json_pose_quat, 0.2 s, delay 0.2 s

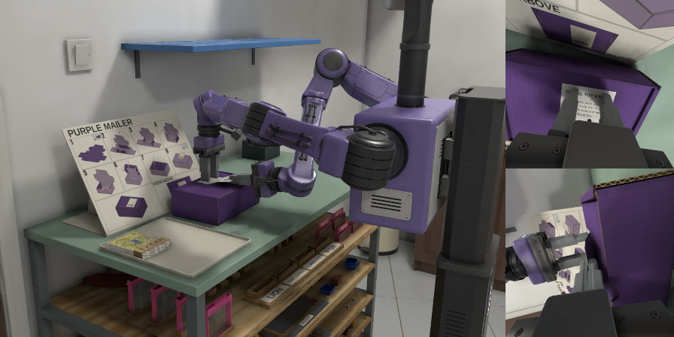R 533 -26 97, 99 -2 -14, -14 0 -99, 0. L 624 -29 93, 0 0 -100, -2 -100 0, 34. Base. Camera -230 1247 536, 47 -84 -27, -87 -49 0
{"right": {"position": [0.533, -0.026, 0.097], "rotation": [0.459, -0.528, 0.539, -0.470], "gripper": 0.000}, "left": {"position": [0.624, -0.029, 0.093], "rotation": [0.000, 1.000, -0.009, 0.002], "gripper": 0.034}, "base": [0.000, 0.000, 0.000]}

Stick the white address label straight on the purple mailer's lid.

{"right": {"position": [0.529, -0.026, 0.102], "gripper": 0.013}, "left": {"position": [0.625, -0.029, 0.088], "rotation": [0.000, 1.000, -0.009, 0.000]}}
